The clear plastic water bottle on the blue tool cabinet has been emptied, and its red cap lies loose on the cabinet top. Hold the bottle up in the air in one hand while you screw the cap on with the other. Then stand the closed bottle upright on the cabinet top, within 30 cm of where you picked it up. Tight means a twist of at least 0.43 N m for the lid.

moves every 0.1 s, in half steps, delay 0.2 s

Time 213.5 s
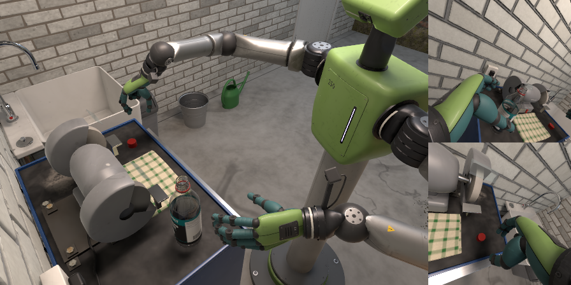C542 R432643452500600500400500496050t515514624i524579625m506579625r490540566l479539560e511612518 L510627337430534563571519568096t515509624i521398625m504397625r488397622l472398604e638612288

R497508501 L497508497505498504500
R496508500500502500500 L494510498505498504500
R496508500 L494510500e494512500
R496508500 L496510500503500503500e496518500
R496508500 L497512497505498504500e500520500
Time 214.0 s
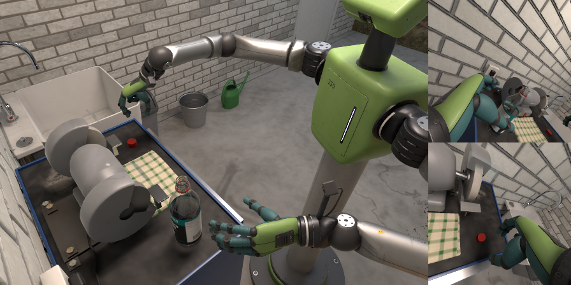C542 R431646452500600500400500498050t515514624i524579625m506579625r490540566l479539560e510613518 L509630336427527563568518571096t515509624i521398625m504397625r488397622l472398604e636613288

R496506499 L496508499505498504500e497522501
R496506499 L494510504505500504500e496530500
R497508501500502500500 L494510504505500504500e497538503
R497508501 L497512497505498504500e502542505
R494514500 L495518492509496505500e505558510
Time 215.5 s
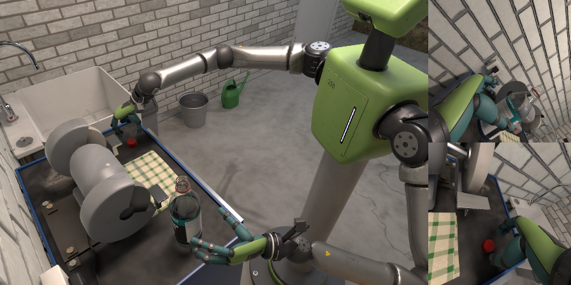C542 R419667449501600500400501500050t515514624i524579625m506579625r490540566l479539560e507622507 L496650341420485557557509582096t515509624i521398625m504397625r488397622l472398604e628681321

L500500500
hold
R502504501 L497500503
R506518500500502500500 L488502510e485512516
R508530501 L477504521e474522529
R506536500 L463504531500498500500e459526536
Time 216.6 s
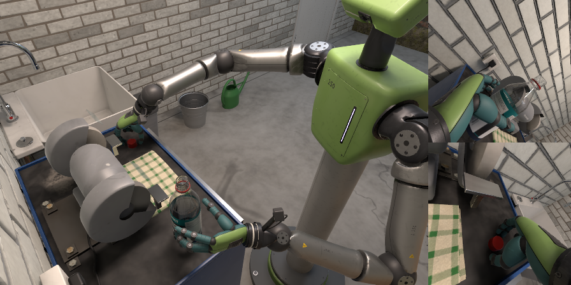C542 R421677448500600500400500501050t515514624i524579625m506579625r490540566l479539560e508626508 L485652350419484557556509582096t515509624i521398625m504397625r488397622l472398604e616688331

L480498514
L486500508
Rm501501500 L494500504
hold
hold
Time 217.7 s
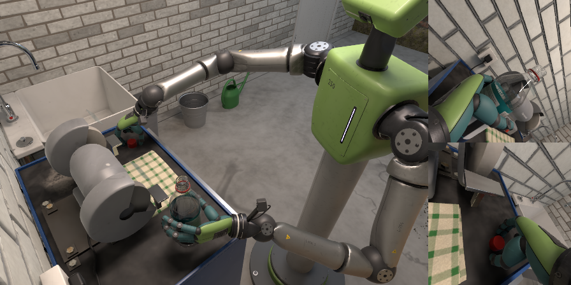C542 R421677448499600500400499501050t515514624i524579625m507579625r490540566l479539560e508626508 L477651355419484557556509582087t515504624i521403625m504401625r488401622l472401605e608689336

Lt500494500i500506500m500505500r500505500l500505502
Rt500503500i500497500m500497500 Lt500494500i500506500m500505500r500505500
Rt500505500i500495500m500495500 Lt500494500i500506500m500505500r500505500l500506501
Rt500505500 Lt499500500i500506500m500505500r500505500l500503501
Rt500504500i500495500m500495500 Li500501500m500505500r500505500
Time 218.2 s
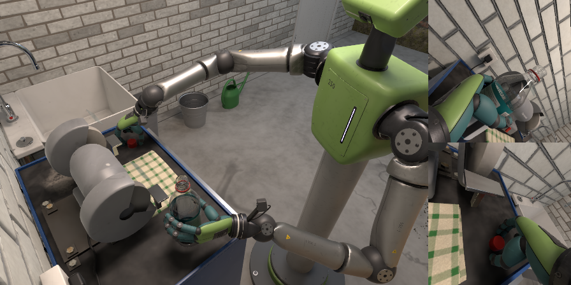C542 R420677448499600500400499501047t515516624i524578625m507578625r490540566l479539560e508626508 L477651355419484557556509582069t516496624i521413625m504410625r488410622l472408608e608689336

Rt500504500i500495500m500495500 Lm500505500r500505500
Rt500504500m500495500 Li500499500m500505500r500505500
Rt500504500i500495500m500495500 Lt500499500m500505500r500505500
Rt500505500i500496500m500495500 Lm500505500r500505500
Rt500505500i500496500m500495500 L497502501m500505500r500505500
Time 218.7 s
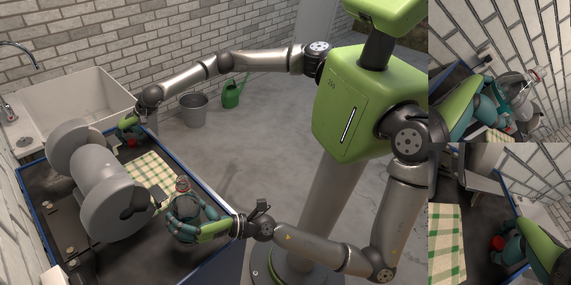C542 R421677448500600500400500501036t515520624i524571625m507571625r490540566l479539560e508626508 L477651355419484557556509582066t515497624i521415625m504417625r488417622l472410609e608689336

Rt500506500i500495500m500495500 Lt500492500i500504500m500501499r500502500
Rt500501500i500501500m500495500 Lt500480500i500510500m500502499r500502500l500501500
Rt500505499i500499499m500499499 L500500500t501469497i500515499m500506498r500503500l500502501
Rt501511498i499496499m499497499r500500498l500500499 Lt501469496i500515498m500509498r500505499l500503501
Rt501518496i499492498m499494497r500500497l500500497 Lt500470495i500519498m500512498
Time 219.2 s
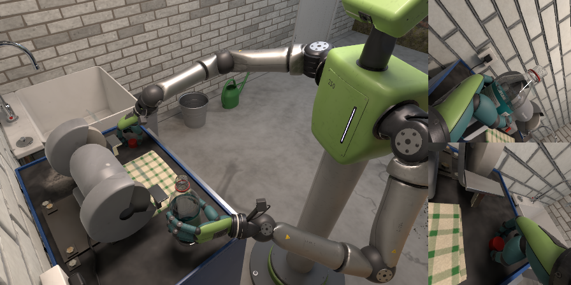C542 R421677448500600500400500501030t515521625i524567626m507565626r490540566l479539560e508626508 L477652355419484557556509582061t516494624i521417625m504419625r488421622l472411609e608689336

Rt501519495i499492498m499493497r500500497l501500497 Lr500506499
Ri499492498m500492497r500500497
Rt501517496r500500497l501501498
Rr500500497l500500498
Rr500500497l500500498
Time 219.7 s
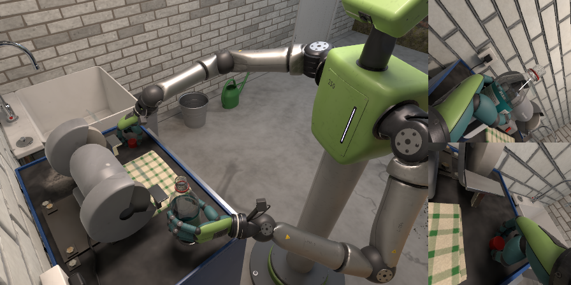C542 R421677448500600500400500501027t515524624i524566625m506565625r490540563l479539557e508626508 L477652355419484557556509582052t516488624i521420625m504423625r487423621l472413610e608689336

R501500503r500500497l500500498 L500498500
R506486507 L507484505
R512466509i499491498r500501498l500501498 L513470511499502502500t499473496r501505499
R522444510500496500500 L518470515499506502500
R534434506500488500500 L522476517500510500500
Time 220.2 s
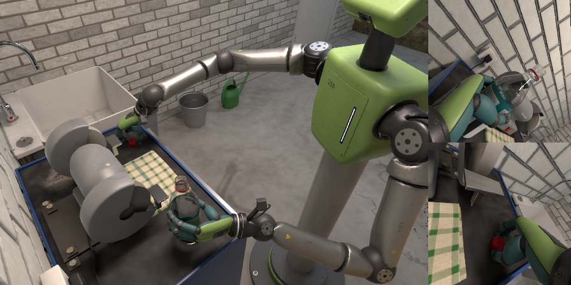C542 R421677449500600500400500501027t515524624i524566625m506565625r490540558l479540553e508626509 L478650355419484557556509582052t516488624i521420625m504423625r487423621l472413610e608689335

R544438497500478500500r499501499l500501499 L523480517500512500500
R551444485500470500500 L522484517499514502500
R553454479501466498500e510478529 L518490513500516500500
R551460477501464498500r500502499l500500499e510480525 L518494513500516500500
R550462476499464497500e509484521 L517496513500514500500
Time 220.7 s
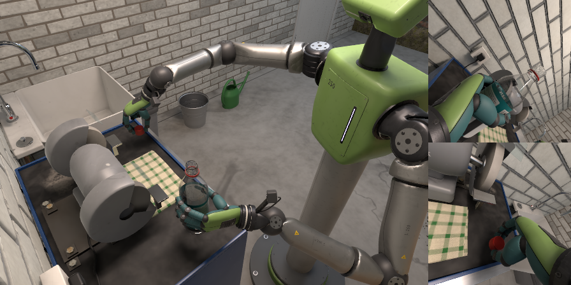C542 R433660448499600500402499483027t515524624i524566625m506565625r490541557l478542552e512619520 L484644360426484565564510576052t515488624i521420625m504423625r488424621l472413610e611683325

R550462476499464497500 L517498513500514500500
R550462474500464500500 L517498513500516500500
R550462476500466500500 L517498513500514500500
R551462477498466499500 L517496513500514500500
R552462475499464497500 L516496515500514500500
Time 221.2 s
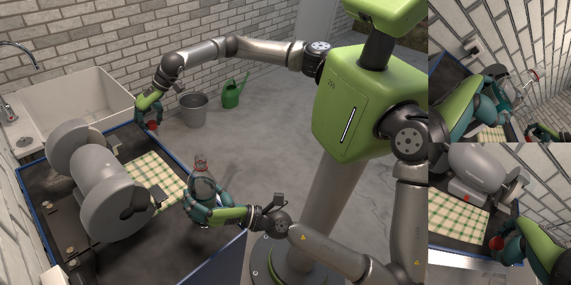C542 R445650442499600500411500454027t515524624i524566625m506565625r490543556l478542551e513616524 L489643364435484574574509567052t515488624i521420625m504423625r488424621l472413610e614679319

R550460474501464498500 L516498515500516500500
R546460474500464500500 L517498513500516500500
R543458476500464500500 L516496515499514502500
R539458476499466497500 L515496518497514501500
R538456474499466497500 L513498518498514499500
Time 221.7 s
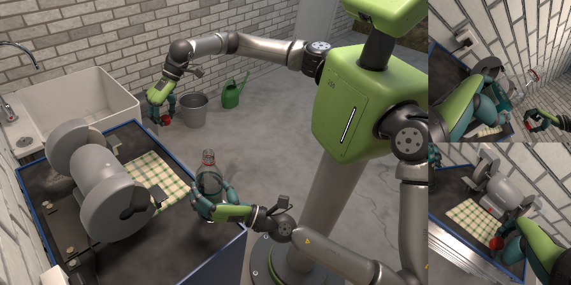C542 R459639435499600500432500427027t515524624i524566625m506565625r490543556l478542551e514613525 L494642368445484582582509556052t515488624i521420625m504423625r488424621l472413610e616674313

R538456474500464500500 L514500520500514500500
R538456474500464500500e492480482 L513498522497514501500i499515498m501508499r500505500l501500500
R535456475500466500500 L512498524498514499500
R535456475500466500500 L512498526498514499500
R537456475501464498500 L510500529497514501500
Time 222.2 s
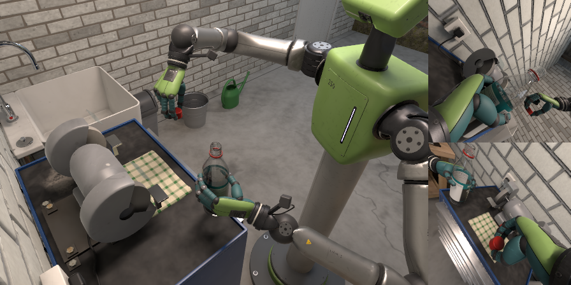C542 R471626427500600500463500407027t515524624i524566625m506565625r490543556l478542551e511609520 L498641374458485589589511544052t515488624i521420625m504423625r488424622l473412610e615668308

R537456475501464498500 L510500531497514501500m500507498r500505499l499500500
R538454474498464499500 L510500531496516500500
R538456474498466499500 L510498529496516500500
R535456475500466500500 L510500529497514501500
R535456475500466500500 L510500531497514501500
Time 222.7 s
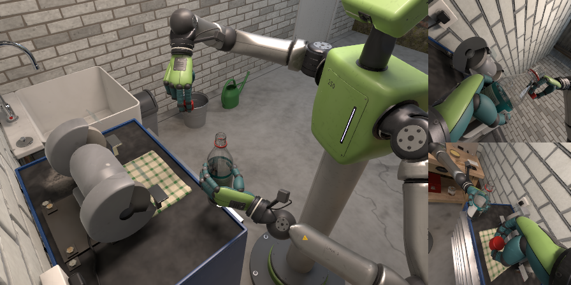C542 R480615421500600500493500400027t515524624i524566625m506565625r490543556l478542551e509605513 L501641382470486594594512532052t515488624i520420625m504423626r487424622l472412610e612664305

R537456475500464500500 L510498531497514501500
R537460475500464500500 L510498531497514501500
R538464474500466500500e495476457 L510500531496514500500
R540474474499466502500e496482464 L510500531496514500500
R543488476497466501500e495496468 L511500532497514501500
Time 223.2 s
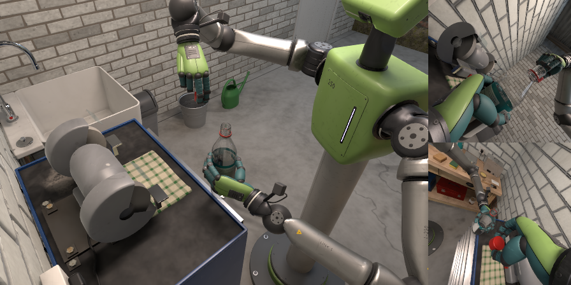C542 R490603414499600500527500404027t515524624i524566625m506565625r490543556l478542551e506600501 L505641391483488598597513519052t515488624i520420625m504423626r487424622l472412609e607660303

R544500478495466502500e495506474 L511500534497514501500
R544510478494466504500 L510498531496514500500
R541512481494470504500t502517496i498490497 L507498526496512499500
R537510482495472502500 L506500519498508499500
R531508486497478503500 L504500512
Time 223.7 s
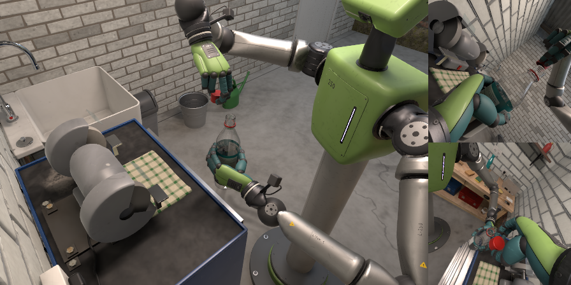C542 R502600407497600496556498417027t515524624i524566625m506565625r490543556l478542551e504599493 L508641400496492600599514505052t515488624i520420625m504423626r487424622l472412609e600656302

R526508488497482503500 L502500505499502502500
R518506492497486501500
R513504494498490499500 L500500500500500500500
hold
hold
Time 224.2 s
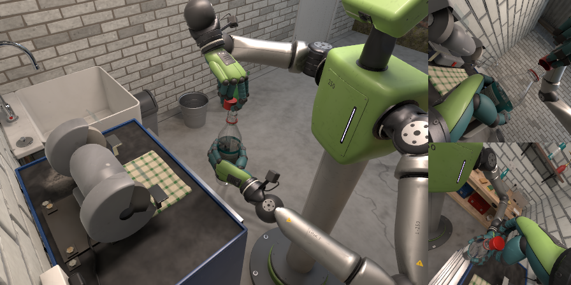C542 R510603403496600492572497431027t515524624i524566625m506565625r490543556l478542551e503602488 L509641403500492600599515501052t515488624i520420625m504423626r487424622l472412609e598655303

hold
R503502499
R505506498499500502500
R507508498
R507508498498500499500
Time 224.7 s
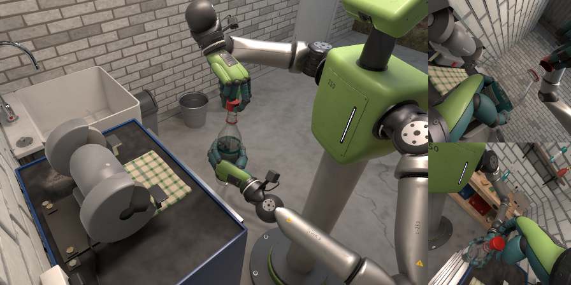C542 R511603402495599491573497432027t515524624i524566625m506565625r490543556l478542551e503603488 L509641403500492600599515501052t515488624i520420625m504423626r487424622l472412609e598655303

R503510497
R501510498
R500510500
R500510500
R498510499
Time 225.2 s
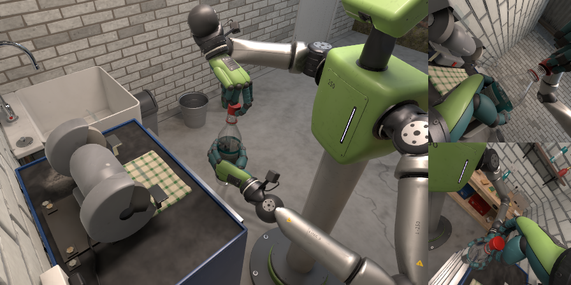C542 R512606402496599490573497432027t515524624i524566625m506565625r490543556l478542551e503604488 L509641403500492600599515501052t515488624i520420625m504423626r487424622l472412609e598655303

R499512497
L500498500
hold
hold
R499496502
R499486502
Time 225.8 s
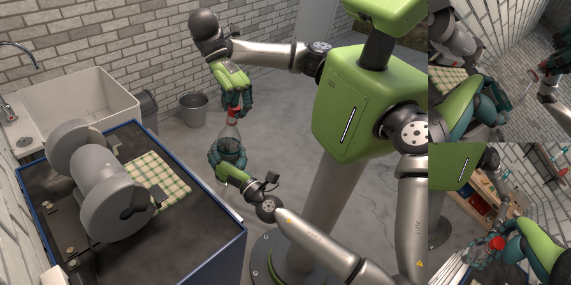C542 R512607401495599490573496432027t515524624i524566625m506565625r490543556l478542551e503606489 L509641403500492600599514501051t514488624i520420625m504423626r487424622l472412609e598656303

R497480501
R496480500
R496492500
R497506501e500496506
R499512502
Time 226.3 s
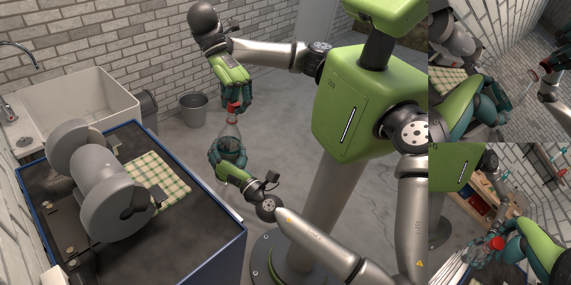C542 R511603402496599490573497432027t515524624i524566625m506565625r490543556l478542551e503603488 L509641403500492600599515501051t514488624i520420625m504423626r487424622l472412609e598655303

R499510502
hold
hold
R500502500i498490497m500493498
hold
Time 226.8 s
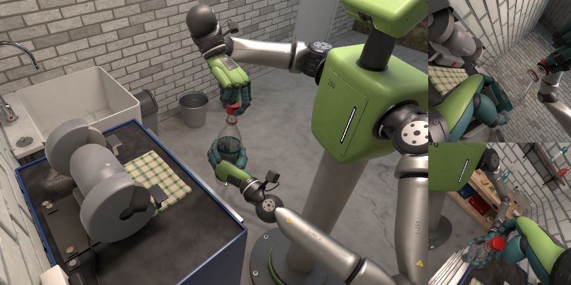C542 R511605402496599490573497432027t515524624i524566625m506565625r490543556l478542551e503604489 L509641403500492600599515501051t514488624i520420625m504423626r487424622l472412609e598655303

R500500500
hold
R500500500
R500504500
R500506500
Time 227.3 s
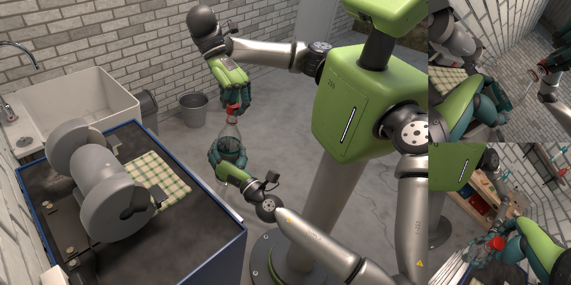C542 R511605402496599490573497432027t515524624i524566625m506565625r490543556l478542551e503604489 L509641403500492600599515501051t514488624i520420625m504423626r487424622l472412609e598655303

R500506500
R501508498
R501508498
R500506500
hold
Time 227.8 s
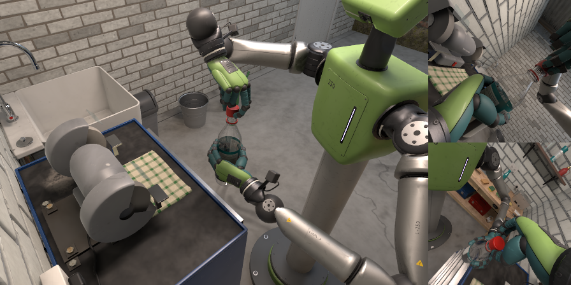C542 R511607402496599490573496432027t515524624i524566625m506565625r490543556l478542551e503605489 L509641403500492600599515501051t514488624i520420625m504423626r487424622l472412609e598655303

hold
hold
R500506500t502524493i498486495m500489496
R500510500t503530490i497483494m500487494
R498512499
R499512497 Lt502474496r501506499
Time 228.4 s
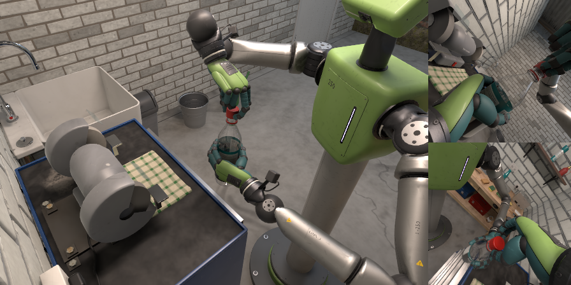C542 R511609402496599490573497432026t515524624i524565625m507564625r490543556l478542551e503606490 L509641403500492600599515501051t514488624i520420625m504423626r487424622l472412609e598655303

R501510498t503531490
R500506500500502500500
R500504500500520500500 L500498500500492500500
R500504500499540497500 L499496502501484503500
R500502500498564495500 L501496503501476503500
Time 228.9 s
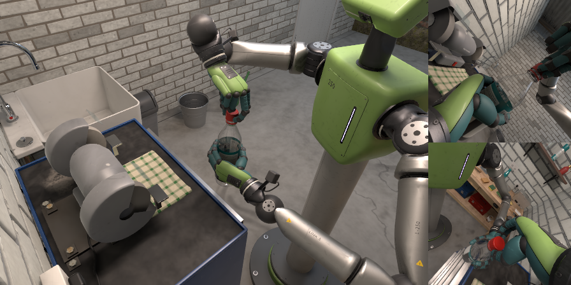C542 R511611401495599490569496428026t514524624i523565625m507564625r490543556l478542551e503607491 L509641403498492600599514503051t514488624i520420625m504424626r487425622l472412609e599656303

R500504500496582492500e512484564 L501496503501468503500
R500504500495592492500 L504498501501464503500
R500504500495594492500 L504498501503464503500
R500504500495594490500 L502498501502464505500
R500504500495592490500t506531490m499487495 L501496503500464504500
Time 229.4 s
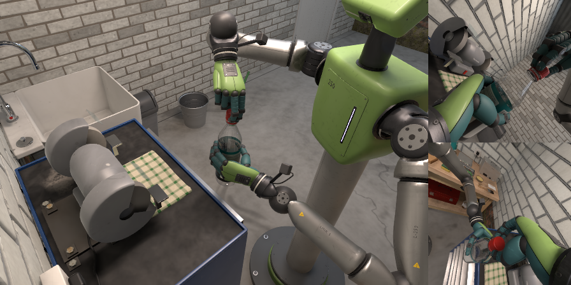C542 R511611401495599491510491401026t513524624i523565625m507564625r490543556l478542551e506604503 L508641403473491596594517528051t514488624i520420625m504424625r487425622l472412609e606668309

R500504500496594492500 L501496503501464503500
R500504500496594492500 L502498501503462503500
R500504500496594492500e505442459 L502498501502464505500
R500504500496594492500e505440442 L502498501502464505500
R501502498496594492500e507442430 L502496501501464503500
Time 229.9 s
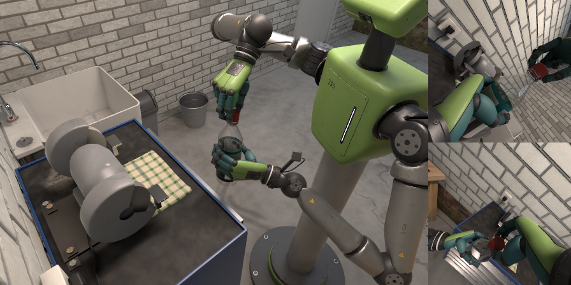C542 R511611402496599490424491435026t515524624i523565625m506564625r490543556l478542551e508589502 L507641402440488579577519561051t515488624i520420625m504424625r487425622l472412609e617690336

R500504500496594492500e520422430 L502498501501464503500
R500504500498594493500e541394436 L500498500502464505500e522526611
R500502500498592493500e558386436 L501498503502464505500e514514595
R498502499496594492500e570390434 L502498501501464503500e506508581
R497502501496592492500e570408432 L500498500501464503500e499504566
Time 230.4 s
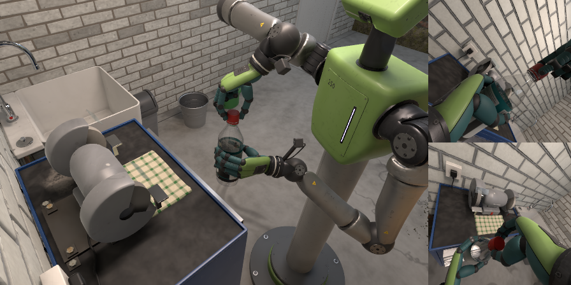C542 R511611401496599490400497508026t515524624i523565625m506564625r490543556l478542551e513571488 L507641401419484557554520582051t515488624i520420625m504424625r487425622l472412609e623698360

R499502502496592492500e566430431 L499498502500464504500e487502551
R500500500496592492500e560448431 L500498500500464504500e480500537
R498500499498584493500e550464440 L500498500501468503500e473498520
R498500499498570493500e543474448 L500498500501474503500e469498510
R500500500498554495500t515531490i498486495e528486466 L500498500501480503500i501515498m500506498r500503499e473498505
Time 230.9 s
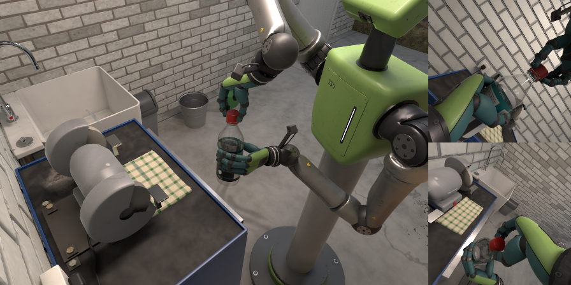C542 R511611401495599490440505580026t508524624i523564625m506565625r490543556l478542551e530549471 L506641400405481527523520595051t515488624i520420625m504424625r488425622l472411609e622699377

R500500500497540497500 L501498498501484503500t501474496i501513498r500501500e478498502
R498502499499520497500t521531490m499485494 Lr500499500l500503501e489498502
Rt523531490 L500500500
R499502502500502500500
Rt525532489 Lt499478497m500503499r500501500
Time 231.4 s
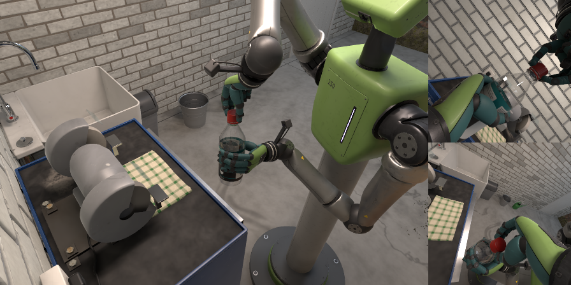C542 R511611401496599490473508596024t503525623i524562624m507566625r490543556l478542551e537546462 L506641399403480515511519597046t516485624i520422625m504427625r488427621l472409609e616699378

Rt515525494i498491497m498488496
Rt507508499i499497499m499496499
Rt499500500i500501500m500501500
Rt500499500
Rt501499500i500502500m501502500 Lt498477497i501513499r500499500
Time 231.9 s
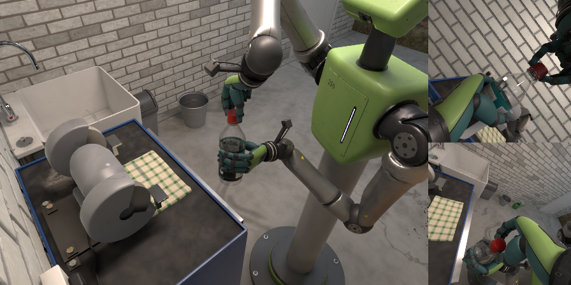C542 R511611401495599490473508596025t502523623i524562624m507566625r490543556l478542551e536546462 L506641399403480515511519597046t516485624i520422625m504427625r488427622l472409609e616699378

Rt502499500i500503500m501503500
Rt505496500i500506500m500506500r500499501l500499501
Rt510492501i500512501m499510500r500499502 Lt497478496r500502500
Rt512492501i500511501m499509500r500498506l501498505 L502500501500498500500
Rt512496501i500508501r500499504l501499504
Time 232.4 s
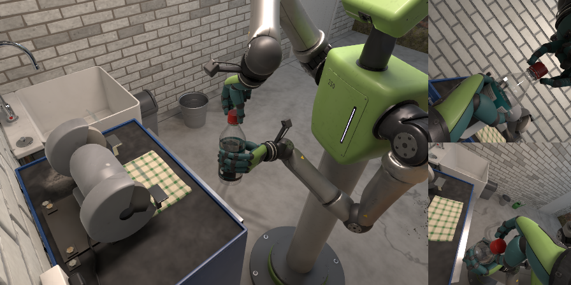C542 R511611401495599490474508596036t503518623i524568624m508571625r490542556l478541551e536546462 L506640399403480514510519598046t516484624i521421625m504426625r488426622l472409609e615699378

Rt505500500r500499507 L500500500i500515498r500499500
Rt502502500l501499503
Ri500501500r500499503
Rr500500502l501499502 Lt496479497i500514499r500502500
Rr500500501l500500502
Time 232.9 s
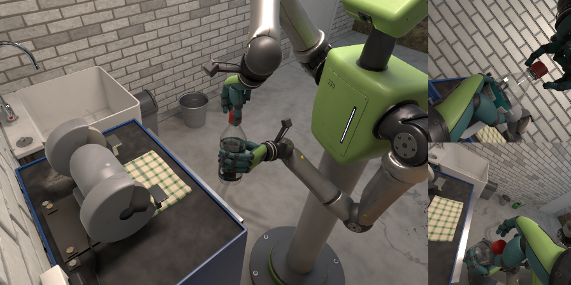C542 R511611401495599490474508596049t515514624i524578626m507579625r490540565l479539557e536546462 L506640399403480513509519598045t516484623i521421625m504427625r487426622l472409609e616699379

hold
Li501514498m501504499r500498500
R503500499500498500500
R512502496501486503500
R519504494501470503500 Lr500503499l501503501
R515504495502450505500
R504502500502434505500
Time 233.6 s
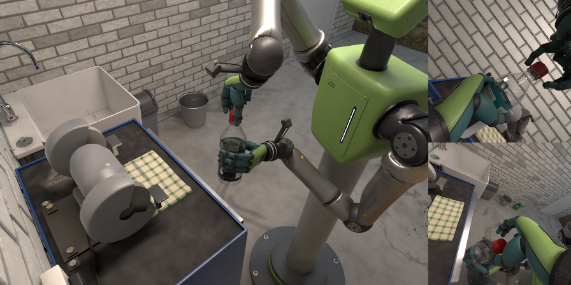C542 R512611401495599490466507594049t515515624i524578626m507579625r490540566l479539559e537545463 L506640399403480513509519598046t515485624i521422625m504427625r487425622l472409609e616699379

R502500501504422508500e498490551 Lr500501500l501503501
R500500500504412508500e494494562
R500500500504410508500e486504572
R500500500504410508500e478512577
R502500501504426508500e479516567
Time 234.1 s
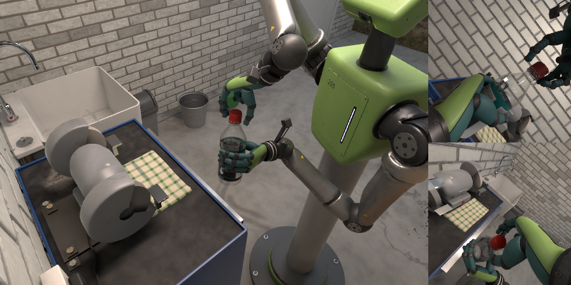C542 R514612400495599490418502557049t515515624i524578626m507579625r490540566l479539559e536544473 L506640399403480513509519598046t515485624i521422625m504427625r487427621l472408608e616699379

R500500500502448505500e484516549
R500500500501472503500
hold
hold
R501500498500500500500
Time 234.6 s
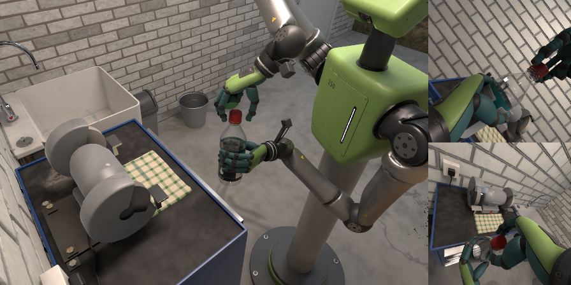C542 R514612401495599491400495501049t515515624i524578626m507579625r490540566l479539559e532547488 L506640399403480513509519598046t515485624i521422625m504427625r487427621l472408608e616699379

hold
R498500499
R492502504
R490502505
R492500504
hold
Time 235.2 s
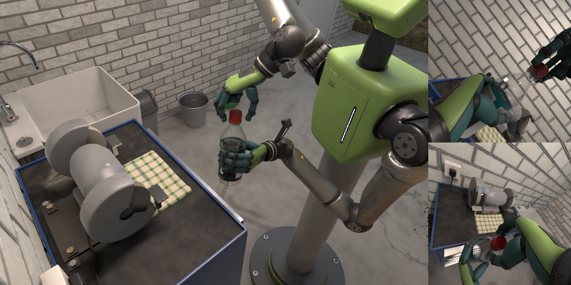C542 R513612401495599491400495501049t515515624i524578626m507579625r490540566l479539559e531547489 L506640399403480513509519598046t515485624i521422625m504427625r487427621l472408608e616699379

hold
hold
Rt500505501i500494500m500495500
hold
Rt500505500i500494500m500495500
Rt500505500i500494500m500495500
